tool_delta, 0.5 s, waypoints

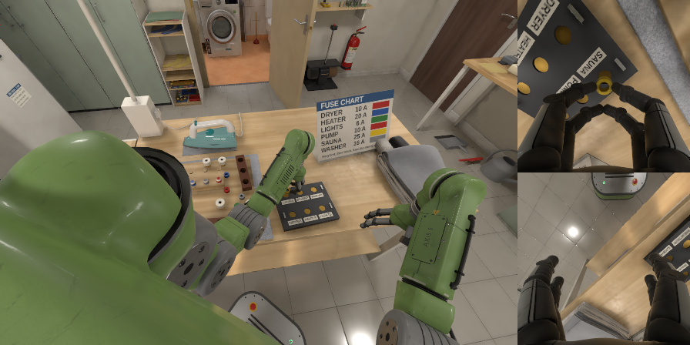R 398 606 223, 0 100 0, -80 0 60, 126, tips 18 -74 147, 18 74 147, -18 74 147, -18 -74 147. L 128 710 467, 0 100 0, -84 0 54, 19, tips 18 18 146, 18 -17 146, -18 -6 142, -18 6 142. Base. Head 37 53. Camera 764, 0 80 60, 100 0 0

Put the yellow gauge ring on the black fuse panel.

R499500500500500500500 L502502516501500500485t500488496i500517494m500504498r500497497 B500500500 E500500
